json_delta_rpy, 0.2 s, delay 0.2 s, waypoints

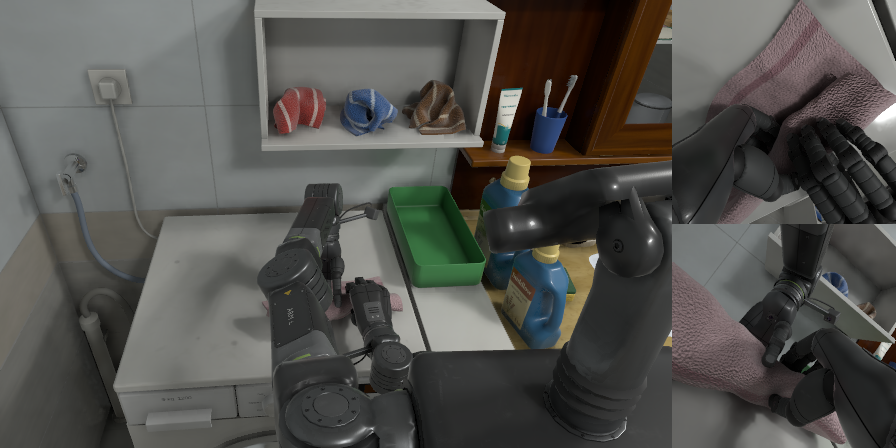R 516 145 42, 76 11 -64, 64 8 77, 22, tips 14 26 124, 21 66 126, 4 60 125, -13 56 122, -27 58 110. L 506 181 41, -90 -6 -42, -42 -3 91, 32, tips 16 -22 125, 21 -71 126, 4 -68 125, -12 -65 122, -28 -65 110. Base. Camera -252 249 786, 81 -7 -58, -6 -100 3

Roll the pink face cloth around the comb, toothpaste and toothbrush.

{"right": {"position": {"x": 0.5, "y": 0.4, "z": -0.4}, "rotation": {"roll": -0.1, "pitch": 0.1, "yaw": 0.4}, "grip": 0.02, "thumb": {"thumb_x": 2.1, "thumb_y": 11.6, "thumb_z": -2.1}, "index": {"index_x": -0.9, "index_y": -9.0, "index_z": -2.0}, "middle": {"middle_x": 0.0, "middle_y": -2.3, "middle_z": -0.2}, "ring": {"ring_x": 0.0, "ring_y": -1.0, "ring_z": 0.0}, "little": {"little_x": 0.0, "little_y": -1.0, "little_z": 0.0}}, "left": {"position": {"x": -1.8, "y": 1.2, "z": 2.7}, "rotation": {"roll": 0.0, "pitch": -1.9, "yaw": 0.0}, "grip": 0.78, "thumb": {"thumb_x": -1.3, "thumb_y": 20.0, "thumb_z": -1.0}, "index": {"index_x": 0.0, "index_y": -23.3, "index_z": -0.7}, "middle": {"middle_x": 0.1, "middle_y": -26.5, "middle_z": 0.0}, "ring": {"ring_x": 0.0, "ring_y": -24.7, "ring_z": -0.6}, "little": {"little_x": 0.3, "little_y": -25.9, "little_z": -0.7}}, "base": {"forward": -0.2, "left": -0.3, "turn_left": 0.0}}
